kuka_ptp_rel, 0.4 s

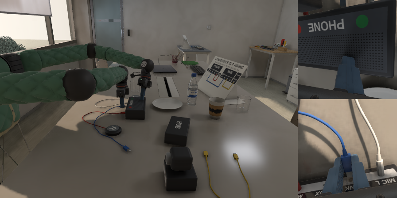R joints 94 1 -99 86 -86 81 -94, 701 281 31, 0 0 -100, 1 100 0, 15. L joints 97 52 -102 90 119 -77 12, 824 299 75, -15 -40 -90, 32 85 -43, 0. Torso joints 496. Base. Camera 858 -871 516, 1 93 -36, 100 0 1

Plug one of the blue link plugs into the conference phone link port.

R: PTP_REL {A1 -0.11, A2 -0.09, A3 0.03, A4 -1.13, A5 0.06, A6 0.10, A7 -1.03}
R: GRIP(0.0)
L: GRIP(0.2)
